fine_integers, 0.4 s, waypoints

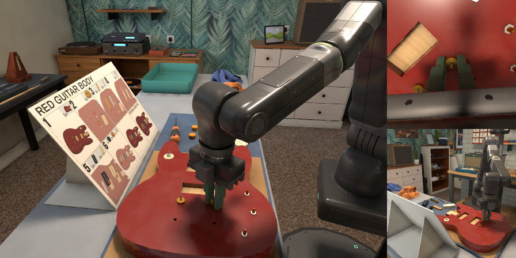R 429 416 71, 0 0 -100, -93 36 0, 16. Camera 307 824 471, 34 -82 -47, -92 -39 0
42864,41613,7110,17738,-25885,-24,1591

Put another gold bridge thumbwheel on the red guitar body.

42937,41611,7143,17815,-25860,20,3091
